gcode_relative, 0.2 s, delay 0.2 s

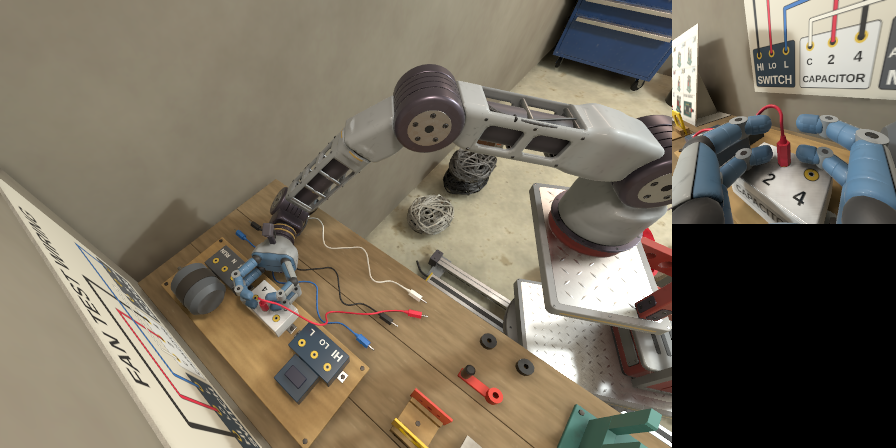R 935 362 79, -10 99 5, 99 10 -2, 24, tips 19 -19 131, 18 20 131, -18 20 130, -18 -20 131. Base. Camera 711 554 655, 18 -57 -80, -97 -24 -5

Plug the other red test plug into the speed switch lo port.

G91 G1 X1.6 Y-19.4 Z14.4 A-3.5 B-0.5 C0.0 S22.8
